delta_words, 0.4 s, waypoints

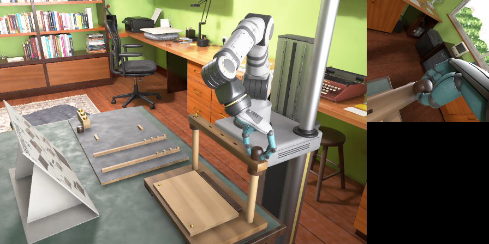R 178 374 635, -1 100 0, 87 1 -50, 21, tips 12 23 104, 20 57 105, 5 55 104. Base. Camera 620, 0 42 91, 100 0 0

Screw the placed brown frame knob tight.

R right 1 away 3 cw 59 close 15t502515495i499492498m501495499
